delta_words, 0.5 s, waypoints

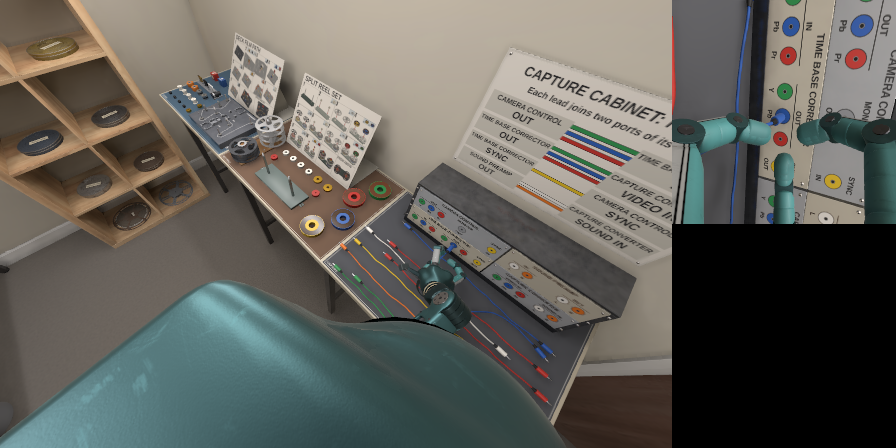R 329 671 320, 51 30 81, 55 -83 -4, 26, tips 0 -22 137, 19 11 137, -18 11 136. Base. Camera 1614, 0 84 55, 100 0 0

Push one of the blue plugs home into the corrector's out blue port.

R right 11 down 22 away 13 tipaway 19 cw 23 tipleft 22t500500501i500500500m500500500 B500500500
